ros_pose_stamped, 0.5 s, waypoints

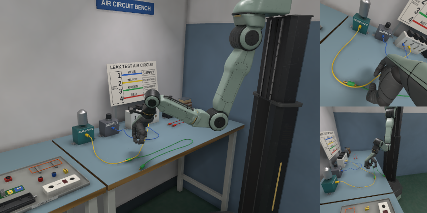R 570 -20 885, 3 28 -96, 30 -92 -26, 13, tips 22 34 128, 23 79 130, 8 53 89, -13 48 79. Base. Camera 616 1113 1413, -13 -95 -28, -99 12 3
pose: {position: {x: 0.5701, y: -0.0200, z: 0.8850}, orientation: {x: -0.979, y: -0.147, z: -0.036, w: 0.139}}
gripper: {position: 0.0126}
thumb: {thumb_x: 0.0221, thumb_y: 0.0339, thumb_z: 0.1283}
index: {index_x: 0.0233, index_y: 0.0786, index_z: 0.1303}
middle: {middle_x: 0.0081, middle_y: 0.0526, middle_z: 0.0895}
ring: {ring_x: -0.0133, ring_y: 0.0484, ring_z: 0.0792}
base: {forward: 0.0000, left: 0.0000, turn_left: 0.000}

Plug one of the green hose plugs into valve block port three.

pose: {position: {x: 0.5421, y: 0.0737, z: 0.8645}, orientation: {x: -0.881, y: -0.463, z: -0.027, w: 0.098}}
gripper: {position: 0.0129}
thumb: {thumb_x: 0.0222, thumb_y: 0.0340, thumb_z: 0.1283}
index: {index_x: 0.0231, index_y: 0.0792, index_z: 0.1303}
middle: {middle_x: 0.0078, middle_y: 0.0525, middle_z: 0.0891}
ring: {ring_x: -0.0133, ring_y: 0.0484, ring_z: 0.0794}
base: {forward: 0.0001, left: 0.0000, turn_left: 0.000}
